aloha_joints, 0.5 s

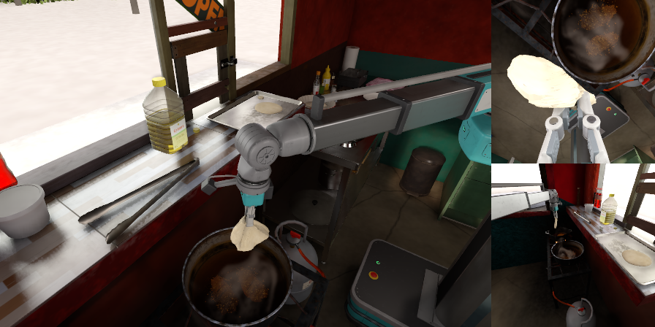R joints -60 216 216 -1 -86 -165, 518 799 1165, 5 5 -100, 70 -71 0, 6. Torso joints 860. Camera 271 1164 1628, 47 -67 -57, -82 -57 0
[-1.045, 0.216, 0.216, -0.021, -1.503, -2.877, 0.08, 0.860]

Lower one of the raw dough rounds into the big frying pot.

[-1.045, 0.216, 0.216, -0.021, -1.500, -2.877, 0.11, 0.802]
